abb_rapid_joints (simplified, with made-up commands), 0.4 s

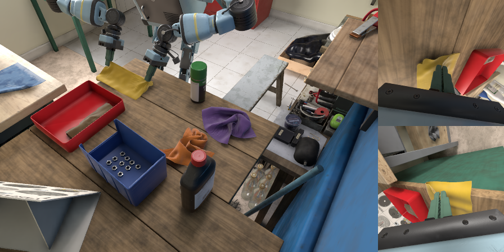R joints 104 29 -100 125 -144 91 23, 468 -86 46, 58 -2 -81, -79 21 -58, 2. L joints 114 49 -109 125 42 -54 167, 499 147 49, 52 -28 -81, 79 -20 57, 1. Torso joints 401. Base. Camera 1253 670 750, -60 -26 -75, -39 92 -1
T_ROB_R: MoveAbsJ [104.4,28.6,-100.2,124.8,-143.7,90.8,22.7], v10, fine, tool0;
T_ROB_R: g_MoveTo 1.9;
T_ROB_L: MoveAbsJ [114.4,49.2,-109.4,124.8,42.0,-53.5,167.0], v10, fine, tool0;
T_ROB_L: g_MoveTo 1.4;
Set_torso [401.2];
Set_base [0.0,0.0,0.0];

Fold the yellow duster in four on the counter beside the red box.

T_ROB_R: MoveAbsJ [101.6,26.0,-104.7,127.6,-152.5,95.6,27.9], v80, fine, tool0;
T_ROB_R: g_MoveTo 0.0;
T_ROB_L: MoveAbsJ [100.9,53.4,-102.3,130.3,27.1,-57.4,169.0], v150, fine, tool0;
T_ROB_L: g_MoveTo 0.2;
Set_base [0.1,-0.1,0.0];
